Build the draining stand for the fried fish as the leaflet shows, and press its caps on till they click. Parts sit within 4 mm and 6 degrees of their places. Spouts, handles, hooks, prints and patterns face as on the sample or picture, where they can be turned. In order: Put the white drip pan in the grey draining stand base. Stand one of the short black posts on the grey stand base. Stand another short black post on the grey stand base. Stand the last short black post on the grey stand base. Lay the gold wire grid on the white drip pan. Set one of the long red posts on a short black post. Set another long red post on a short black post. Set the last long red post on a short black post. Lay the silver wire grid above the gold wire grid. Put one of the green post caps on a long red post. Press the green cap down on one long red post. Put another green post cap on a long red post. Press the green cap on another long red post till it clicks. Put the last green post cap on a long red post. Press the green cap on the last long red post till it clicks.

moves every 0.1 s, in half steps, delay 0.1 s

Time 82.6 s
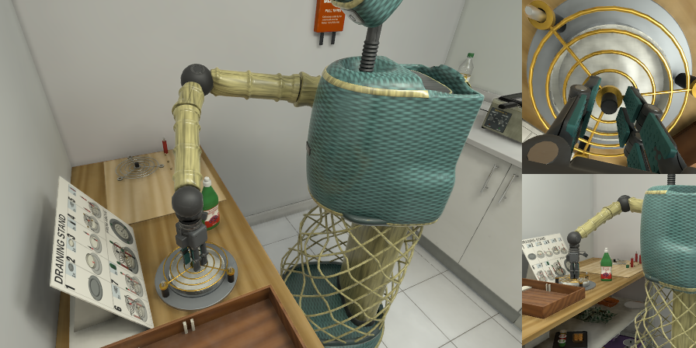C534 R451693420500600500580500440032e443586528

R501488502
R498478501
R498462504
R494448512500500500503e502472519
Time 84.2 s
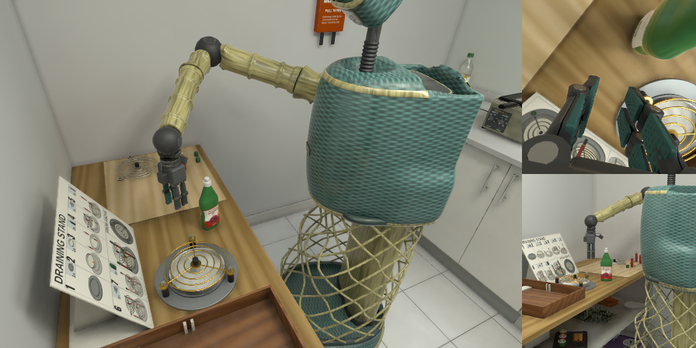C534 R428671469499600499580500440036e449571580

R467498603e529502581
R469500601e531504577
R472502602e535506579
R473504603502500499500e537508578
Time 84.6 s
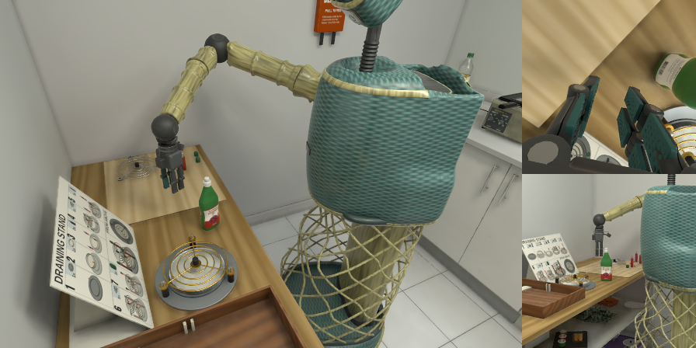C534 R420670492500600499580500441036e455572599

R474504605e538508574
R476504604e541510574
R477504605e543508570
R477506605e545512569
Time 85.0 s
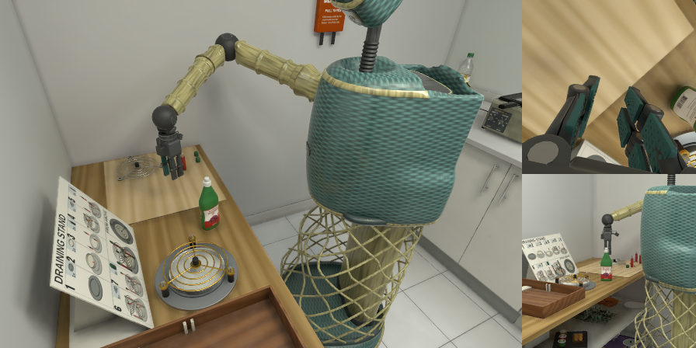C534 R414671515500600499580500441036e464574616

R479506604e546512563
R479506604e546512560
R479504604e545514556
R480504606e546514553
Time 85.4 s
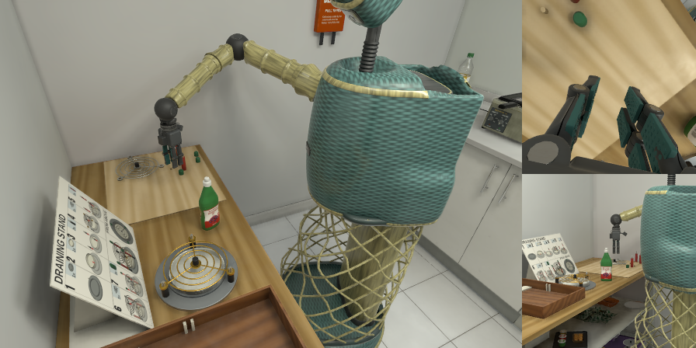C534 R409673538500600499580500441036e475576631

R480504603e544514547
R479500604e543512543
R480498603e544510542
R480496603e541512537
